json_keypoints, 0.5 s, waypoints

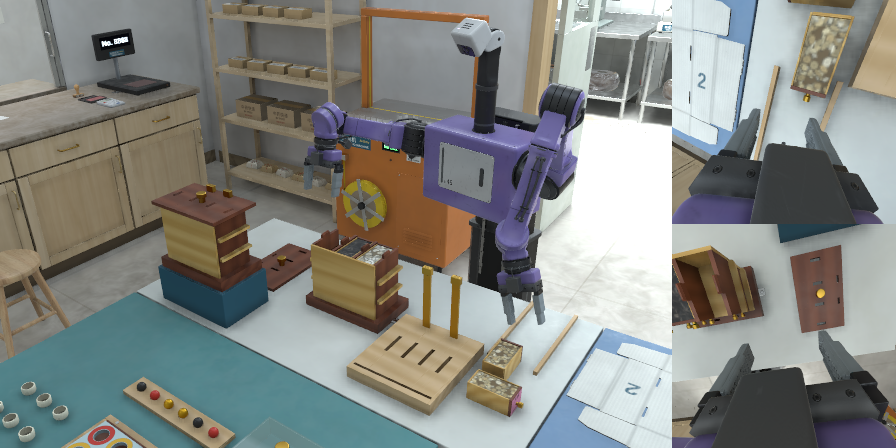R 479 -258 278, 20 4 -98, 18 -98 0, 94. L 386 399 94, 13 38 -92, 24 -91 -34, 66. Base. Camera 1580 1065 1009, -59 -68 -44, -74 67 -3
{"right": {"points": [455.1, -262.1, 395.3, 468.9, -201.6, 277.9, 489.4, -313.6, 277.7]}, "left": {"points": [370.0, 353.7, 203.6, 396.2, 360.5, 79.1, 375.5, 438.3, 108.5]}, "base": [0.0, 0.0, 0.000]}

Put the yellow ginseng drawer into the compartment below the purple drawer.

{"right": {"points": [455.5, -260.3, 395.3, 469.2, -200.1, 277.8, 489.6, -312.1, 277.9]}, "left": {"points": [431.5, 395.4, 202.0, 438.9, 353.2, 82.0, 422.5, 437.2, 82.0]}}
